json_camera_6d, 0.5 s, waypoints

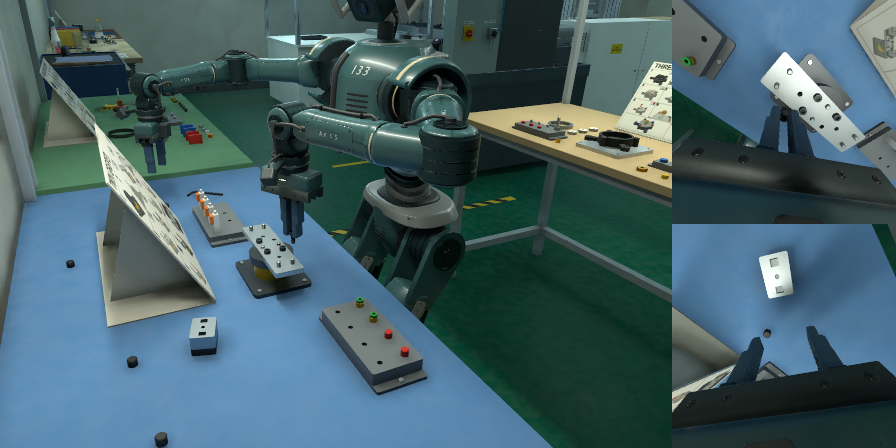R -480 -159 1420, -1 91 41, 9 -41 91, 58. L -82 10 1008, -1 91 41, -82 -24 51, 12. Base. Camera 556, 1 -91 -42
{"right": {"position": [-0.480, -0.159, 1.420], "rotation": [-0.996, -0.043, 0.077, 0.088, -0.407, 0.909], "gripper": 0.058}, "left": {"position": [-0.082, 0.010, 1.008], "rotation": [-0.568, 0.336, -0.752, -0.823, -0.240, 0.514], "gripper": 0.012}, "base": [0.000, 0.000, 0.000]}

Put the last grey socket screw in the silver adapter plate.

{"right": {"position": [-0.480, -0.159, 1.420], "rotation": [-0.996, -0.048, 0.076, 0.089, -0.408, 0.909], "gripper": 0.058}, "left": {"position": [-0.124, -0.019, 1.062], "rotation": [0.162, 0.415, -0.895, -0.987, 0.060, -0.151], "gripper": 0.000}, "base": [0.000, 0.000, 0.000]}
